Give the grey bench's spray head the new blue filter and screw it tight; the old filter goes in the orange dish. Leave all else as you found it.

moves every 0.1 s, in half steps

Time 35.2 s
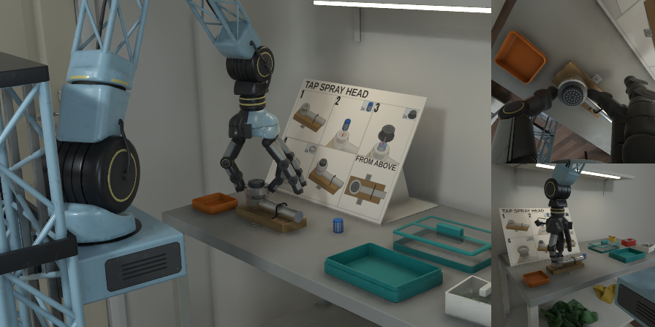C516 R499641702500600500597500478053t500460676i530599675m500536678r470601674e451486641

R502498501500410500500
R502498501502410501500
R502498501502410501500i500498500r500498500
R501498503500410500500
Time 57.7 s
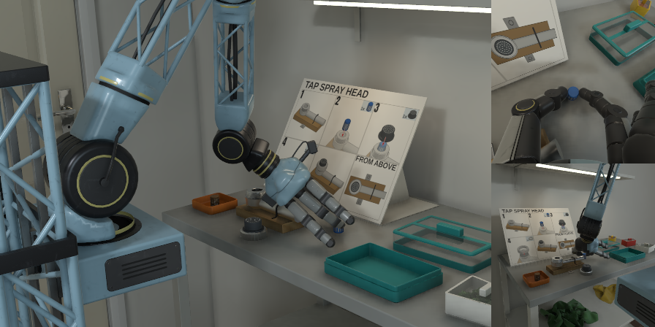C516 R539653669573568501507494400019t500478676i530624657m500520679r470625657e488496631

Rt500506497i500494505m500489495r500493506
Rt500507497i500493506m500488495r500493506
R500496500i500492506m500489496r500492506
R500482500i500492506r500492506
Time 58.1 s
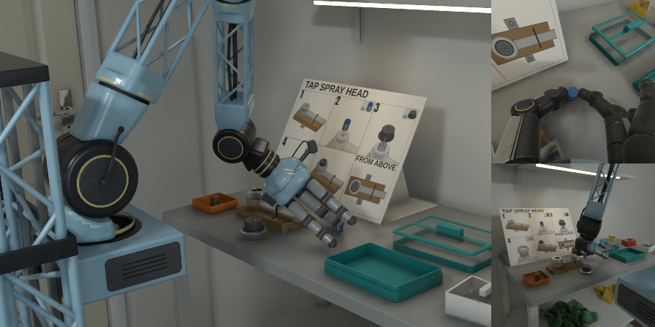C516 R539652669573568501507494400017t500479675i530616664m500519677r470617664e488496630

R497464501i500492506r500492506
R491440505500498500500i500492505r500492505
R484424513i500492505r500492505
R463426525500494500500t500507498i500492505r500492505
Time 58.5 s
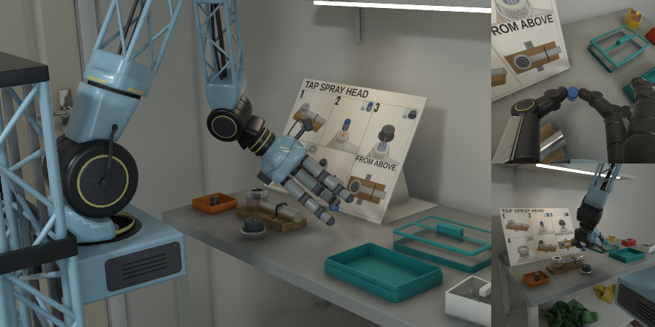C516 R537638671574568502508494401017t500479675i530607670m500519677r470607670e476487624

R443442541499490502500i500492505r500492505
R430468552499490502500i500492504r500492504
R424490561500488500500i500493503r500495502
R420500564500486500500i500494503r500497501
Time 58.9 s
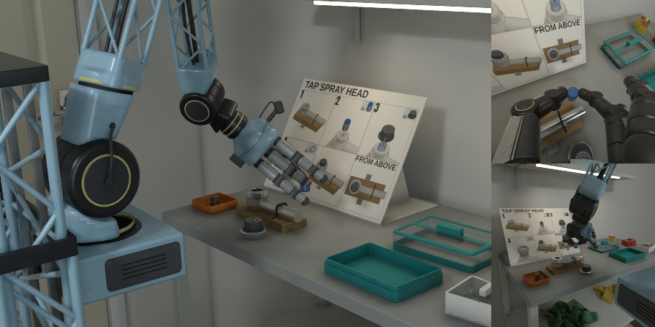C516 R521633683573568509517494402017t500479675i530597675m500519677r470598675e463482623

R421500562500488500500r500496502e492504525
R420500559500488500500
R425502559500488500500
R432502551500488500500
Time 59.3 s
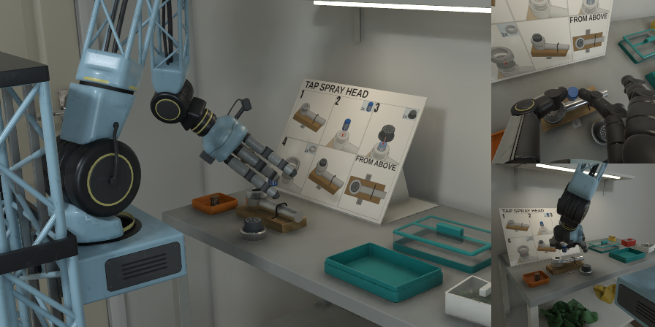C516 R504633696572568515526494404017t500479675i530595676m500519677r470595677e461484629

R445504542500490500500
R461504529
R477504518500496500500
R490502509
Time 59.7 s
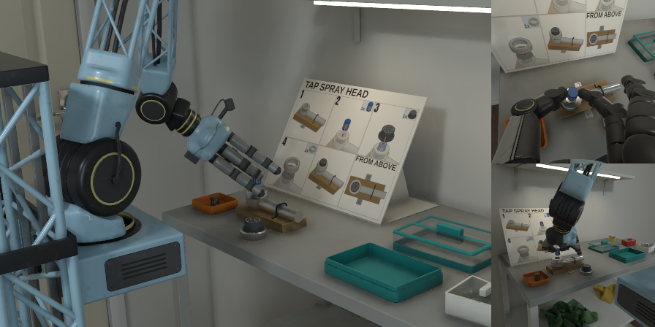C516 R496633701572568518530493405017t500479675i530595677m500519677r470594677e460485634

R499502502
R500502500
hold
hold
hold
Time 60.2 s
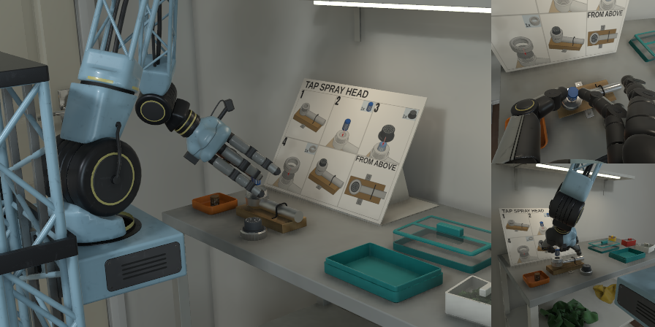C516 R496634702571568518530494405017t500479675i530595677m500519677r470594677e460485635

R501502498502500501500
R500508500503500499500
R500510500
R500512500503500499500
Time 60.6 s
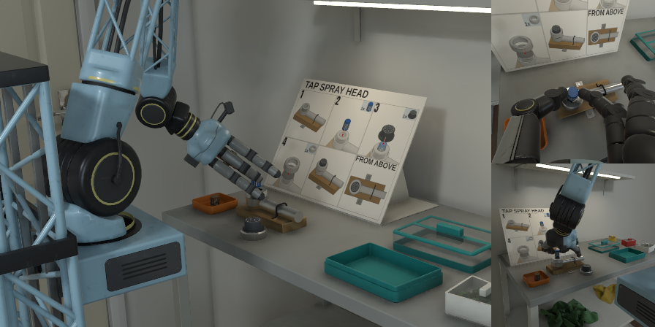C516 R496635702572567519530495405017t500479675i530595677m500519677r470594677e461486636

R501510498503500499500
R501510498501500498500
R500510500
R499510502
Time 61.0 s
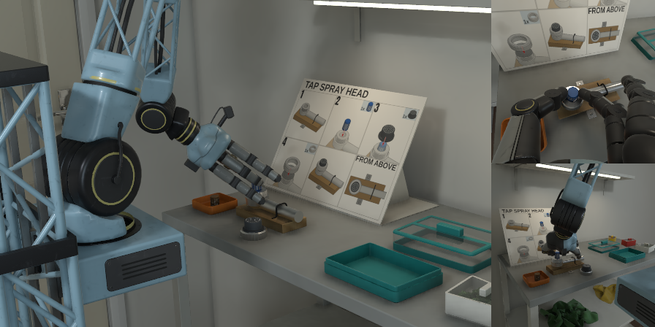C516 R496637701572566519530495405017t500479675i530595677m500519677r470594677e463488639

R500512500
R500512500
R500508500
hold
